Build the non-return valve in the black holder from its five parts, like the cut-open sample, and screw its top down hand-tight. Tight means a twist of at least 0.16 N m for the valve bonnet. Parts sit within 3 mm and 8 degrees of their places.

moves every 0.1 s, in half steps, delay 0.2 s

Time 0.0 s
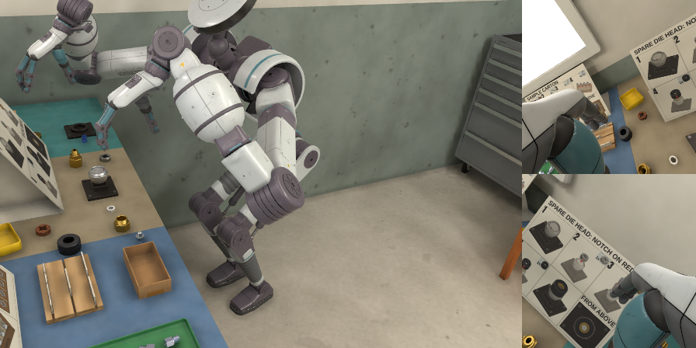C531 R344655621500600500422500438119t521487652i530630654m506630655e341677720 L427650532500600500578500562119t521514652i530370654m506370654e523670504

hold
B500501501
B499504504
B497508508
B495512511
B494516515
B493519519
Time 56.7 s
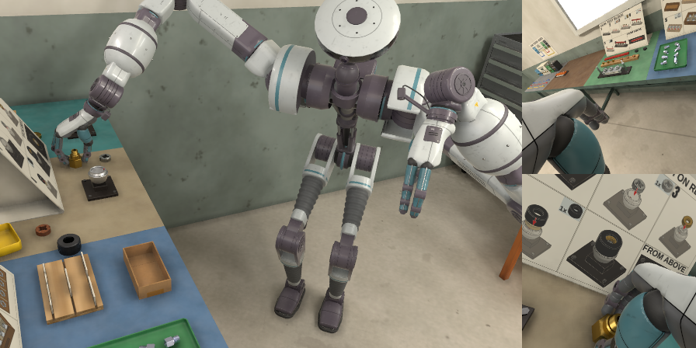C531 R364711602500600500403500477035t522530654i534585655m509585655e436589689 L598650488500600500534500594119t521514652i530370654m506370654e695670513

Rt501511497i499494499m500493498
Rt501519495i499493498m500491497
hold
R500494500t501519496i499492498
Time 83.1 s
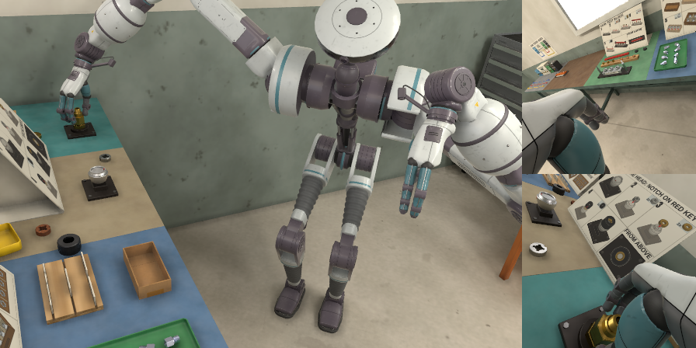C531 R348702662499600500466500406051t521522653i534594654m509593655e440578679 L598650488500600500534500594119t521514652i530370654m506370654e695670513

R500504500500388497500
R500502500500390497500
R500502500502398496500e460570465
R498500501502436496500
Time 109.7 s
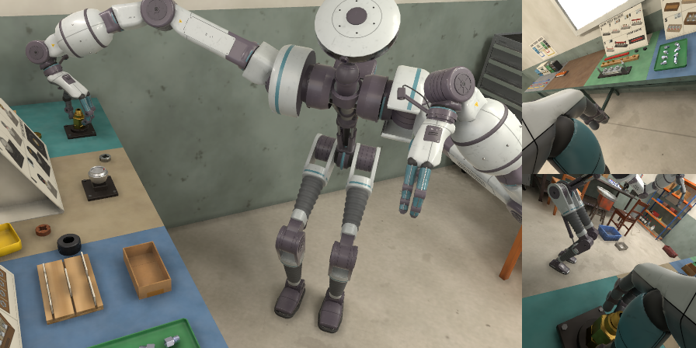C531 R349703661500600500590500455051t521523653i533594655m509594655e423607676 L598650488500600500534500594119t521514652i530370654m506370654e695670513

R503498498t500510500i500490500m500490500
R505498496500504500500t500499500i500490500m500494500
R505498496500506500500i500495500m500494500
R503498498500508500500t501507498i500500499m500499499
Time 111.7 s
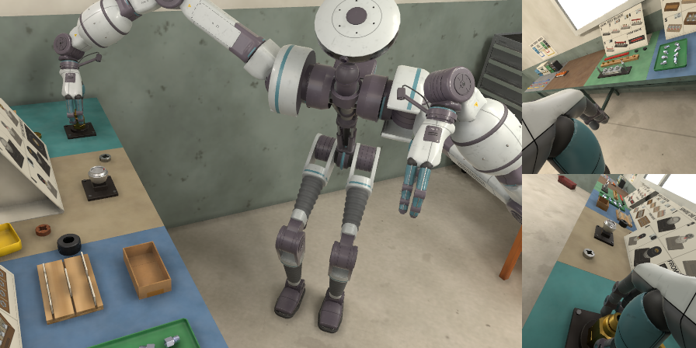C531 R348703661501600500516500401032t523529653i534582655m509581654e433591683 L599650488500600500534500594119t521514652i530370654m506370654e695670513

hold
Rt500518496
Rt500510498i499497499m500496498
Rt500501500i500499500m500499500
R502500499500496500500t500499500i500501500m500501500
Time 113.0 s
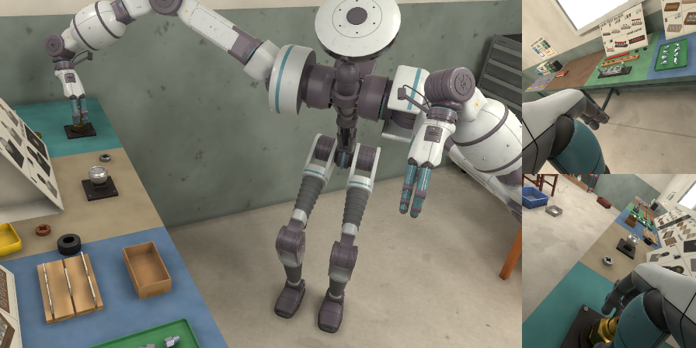C531 R349703661499600500551500414046t524522653i534589654m509588654e428598681 L599650488500600500534500594119t521514652i530370654m506370654e695670513

R500498503502456499500t499503500
hold
hold
Rt500501501m500500501
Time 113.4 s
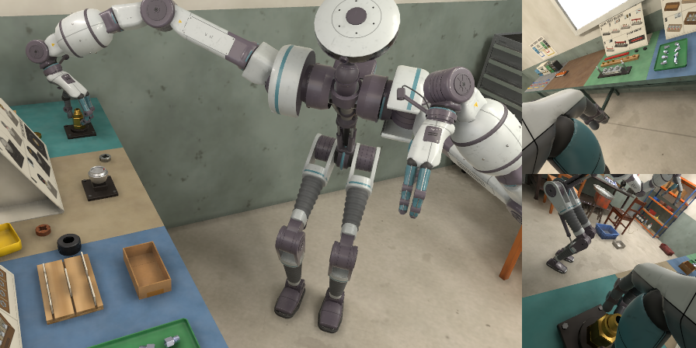C531 R348703661500600499589500454053t521520653i534593654m509593654e423607677 L598650488500600500534500594119t521514652i530370654m506370654e695670513

Rt500502501i500498501m500498501
Rt500506500i500494500m500494500
R502500499500502500500t500509500i500491500m500491500
R502498499t500511500i500490500m500490500
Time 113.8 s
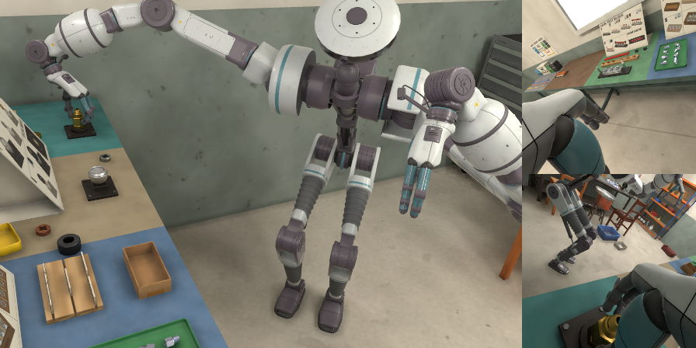C531 R348703662500600500589500454049t521523653i534592655m509592655e423608677 L598650488500600500534500594119t521514652i530370654m506370654e695670513

R500498500500504500500t500503500i500495500m500495500
R500500500500506500500t500497500m500495500
R500500500500512500500t501507499i499497499m500497499
R500500500500520500500t502515497i499494499m500495498
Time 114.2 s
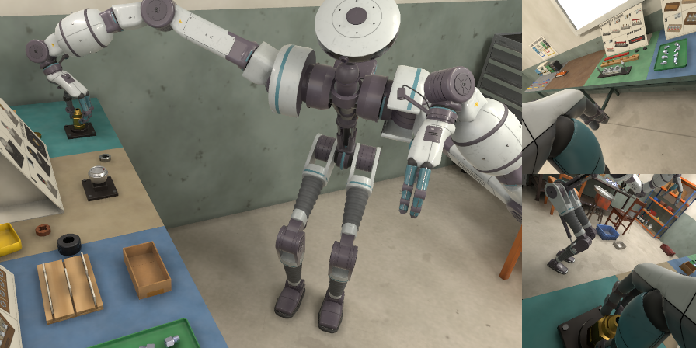C531 R348703662500600500588500452035t521528654i534584655m509584655e423607677 L598650488500600500534500594119t521514652i530370654m506370654e695670513

R500500500500528500500t502521495i499492498m500493497
R500500500500532500500m500492497
R500498500500534500500t504520496i499491498m499490497
R502498499500534500500
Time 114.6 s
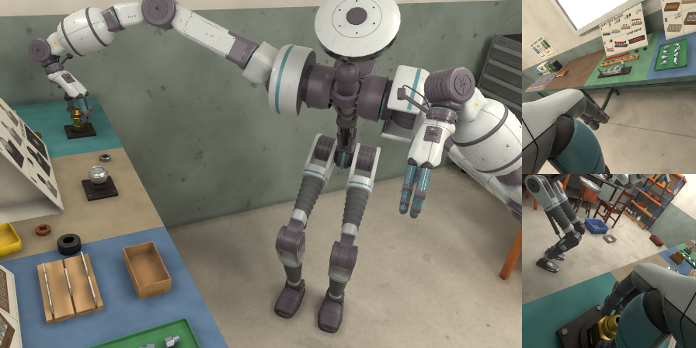C531 R348703662500600500581500441032t520529653i534582655m509583655e424606678 L598650488500600500534500594119t521514652i530370654m506370654e695670513

R503498500498526501500t506519496
R503498500498514501500t508519496m500494497
hold
hold
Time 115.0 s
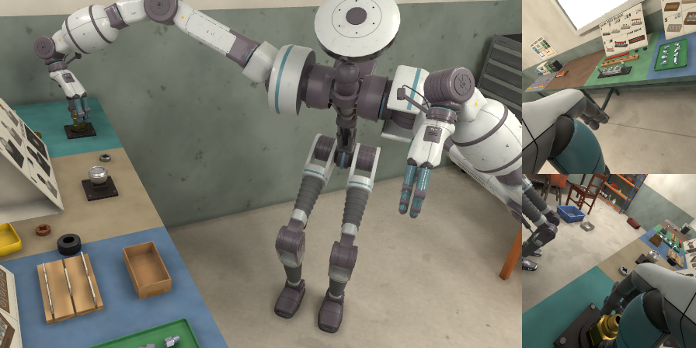C531 R348703661500600500566500425029t516530653i534580654m508580654e426603680 L598650488500600500534500594119t521514652i530370654m506370654e695670513

R503498500500512500500
R502498499500522500500t510519496m500494498
R503498500500518500500
Rt512519496
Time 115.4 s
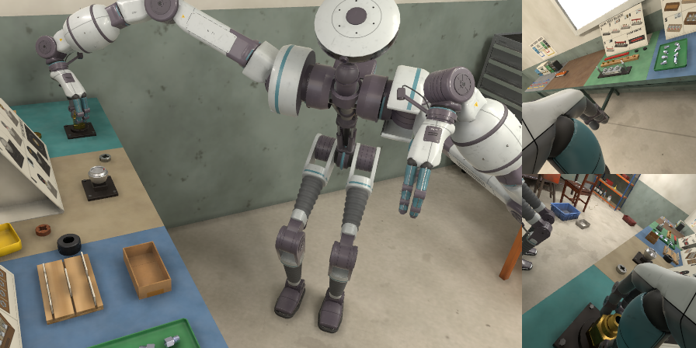C531 R348703661500600500562500422029t516531653i534580655m508580654e427602681 L598650488500600500534500594119t521514652i530370654m506370654e695670513

hold
R503498500500502500500
R500498500500500500500t514519496
hold
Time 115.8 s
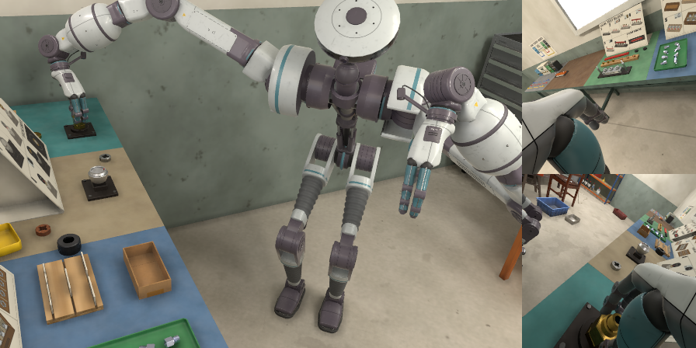C531 R348703661500600500556500417028t516531653i535580655m509579654e427601682 L598650488500600500534500594119t521514652i530370654m506370654e695670513

R503498500i497491497
hold
Rt512516497i498492498m500496499
Rt505507499i500496499m500498499
R506498501t500499500i501500500m500501500
Ri500501500
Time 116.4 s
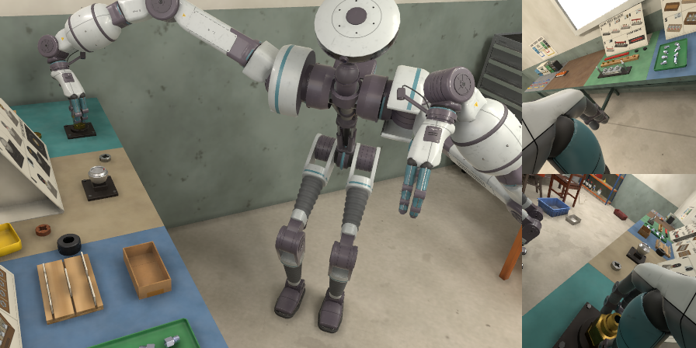C531 R347703661500600500557500418028t517531653i534581655m509579654e427601682 L598650488500600500534500594119t521514652i530370654m506370654e695670513

R504496502500504500500t501500500m500501500
R503490500t502500500i500501500m500501500
R503482500t502499500i500503500m500502500
R502468499t503496500i500507500m500507500
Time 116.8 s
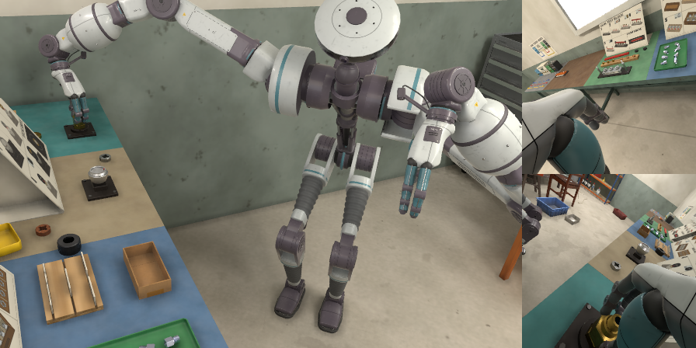C531 R348703661500600500556500417032t515528653i535582655m509581654e427600682 L598650488500600500534500594119t521514652i530370654m506370654e695670513

R502452499t504493500i499510500m500512500
R500434500t504491500i499511500m500512501
R500422500t502491500i499510500m500511501
R500416500t501491500i500510500m500510500
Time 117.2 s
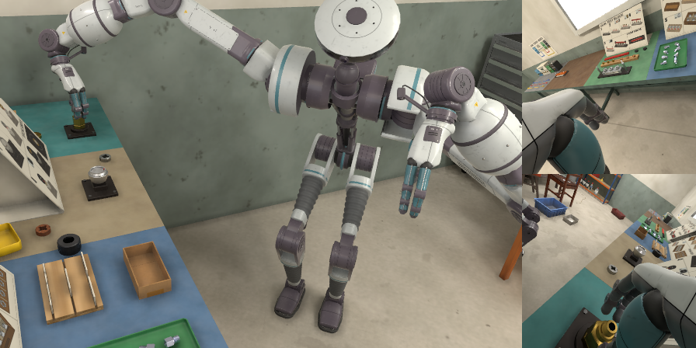C531 R348695661500600500556500417048t519522653i534591655m509591654e430595681 L598650488500600500534500594119t521514652i530370654m506370654e695670513

R500422500t501490500i500510500m500511500
R499436498t501489500i500511500m500511500
R499454498t500489500i500511500m500511500
R500474500t500489500i500511500m500511500
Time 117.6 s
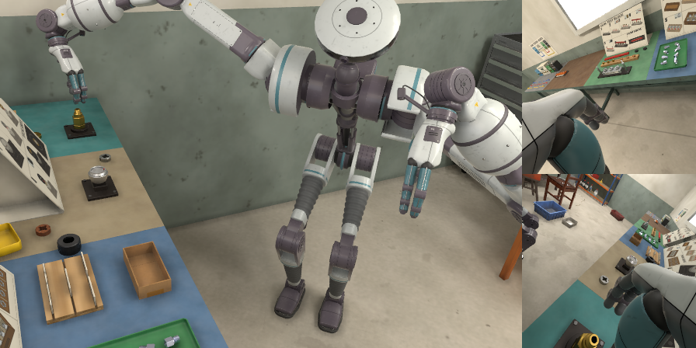C531 R348680661500600500555500417070t521512653i534603655m509603655e433589681 L599650488500600500534500594119t521514652i530370654m506370654e695670513

R500492500t500489500i500510500m500510500
Rt500489500i500510500m500510500
Rt500490499i500510500m500510500
Rt500493499i500505500m500510500
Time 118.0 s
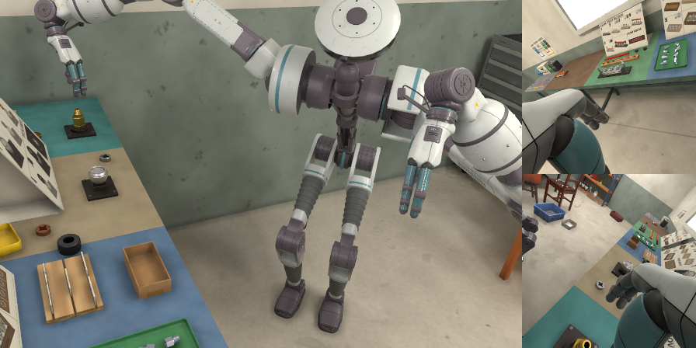C531 R348673661500600500556500417099t521498653i534618655m509617655e434587680 L598650488500600500534500594119t521514652i530370654m506370654e695670513

Ri500505499
hold
hold
hold
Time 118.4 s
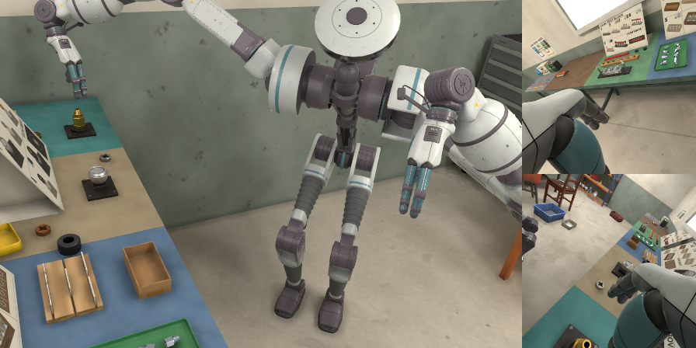C531 R348673661500600500556500417119t521487652i534628654m509629655e434587680 L598650488500600500534500594119t521514652i530370654m506370654e695670513

hold
hold
hold
hold
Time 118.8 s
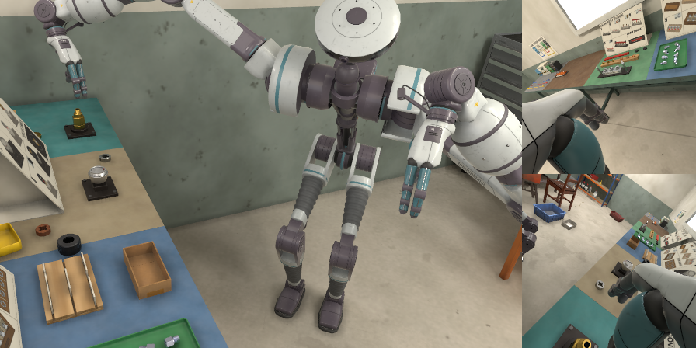C531 R348673661500600500556500417119t521486652i534630654m509630655e434587680 L598650488500600500534500594119t521514652i530370654m506370654e695670513

hold
hold
hold
hold
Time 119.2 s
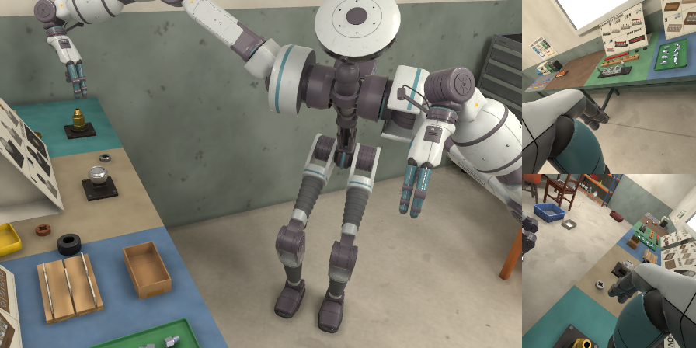C531 R348673661500600500556500417119t521486652i534630654m509630655e434587680 L598650488500600500534500594119t521514652i530370654m506370654e695670513

done
